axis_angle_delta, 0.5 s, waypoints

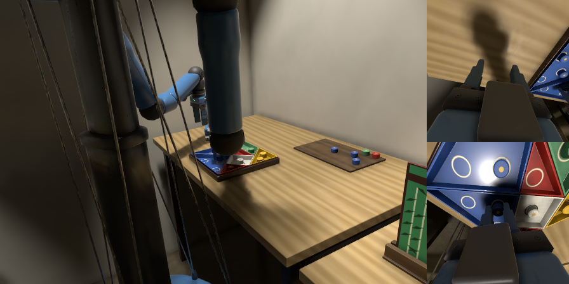R 336 -12 40, 0 0 -100, 50 -87 0, 25. L 541 219 108, 0 0 -100, -43 -90 0, 60. Base. Camera -586 -640 485, 77 55 -33, 55 -83 -9

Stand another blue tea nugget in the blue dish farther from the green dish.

right position: 3.1 -4.2 2.0; rotation: 0.29 -0.03 -0.96 0.5; gripper: 4.0
left position: 0.0 -0.1 0.0
base: 0.0 0.0 0.0
